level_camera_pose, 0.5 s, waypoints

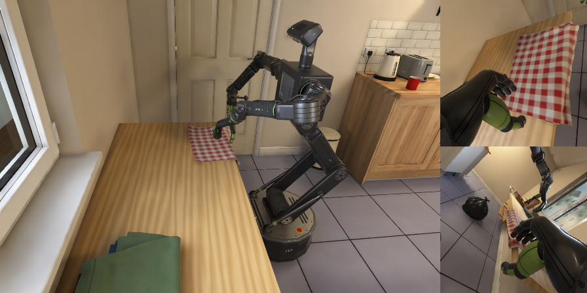R 119 752 1633, -16 85 -50, 19 -47 -86, 54, tips 15 12 124, 21 81 125, 4 81 125, -12 81 122, -28 84 109. L 62 656 1196, 0 100 0, 78 0 -63, 54, tips 14 -12 124, 21 -82 125, 4 -81 125, -13 -82 122, -27 -84 110. Base. Camera 1574, 3 51 86, 100 -5 0
R530688658484585450519453414054t500500500i500500500m500500500r500500500l500500500 L515664549500600500578500437054t500500500i500500500m500500500r500500500l500500500 B500500500

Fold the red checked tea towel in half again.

R529688660484582445521448417055r500501500 L512663549500600500572500431055
